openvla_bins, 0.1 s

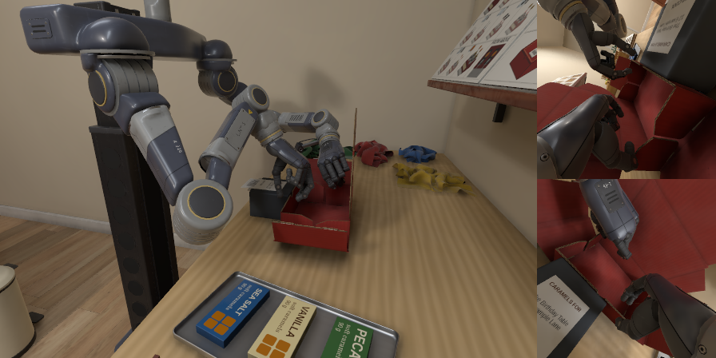R 54 37 735, -9 97 22, 99 12 -10, 30, tips 15 23 124, 23 68 125, 7 68 125, -10 41 61, -22 41 55. L 193 28 817, 38 92 -11, 45 -8 89, 30, tips 14 -16 107, 16 -78 107, 6 -44 74, -10 -40 66, -21 -39 60. Base. Camera 378, -1 -94 -34

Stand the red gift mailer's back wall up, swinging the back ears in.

130 129 120 128 103 114 81 128 128 128 128 128 128 128 129 128 128 128 129 128 128 129 128 128 128 128 128 128 86 128 128 128 128 128 128 128 128 128 128 128 128 128 128 128 128 128 128
